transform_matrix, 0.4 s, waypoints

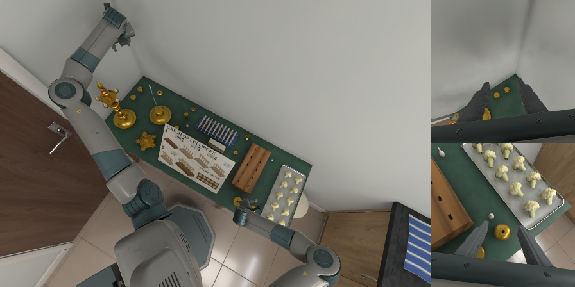R 510 -24 73, 49 -10 -87, -20 -98 0, 68. L 253 1006 415, -5 49 -87, 99 11 1, 60. Base. Camera 214 106 1227, 24 25 -94, 87 -49 9
right matrix: 0.850 -0.198 0.488 0.510 -0.171 -0.980 -0.100 -0.024 0.498 0.001 -0.867 0.073; gripper: 0.068
left matrix: -0.095 0.994 -0.047 0.253 0.867 0.106 0.487 1.006 0.489 0.005 -0.872 0.415; gripper: 0.060
base: 0.000 0.000 0.000

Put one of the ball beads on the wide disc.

left matrix: -0.056 0.998 -0.030 0.251 0.865 0.064 0.497 1.027 0.498 0.002 -0.867 0.249
base: 0.000 0.000 -0.001
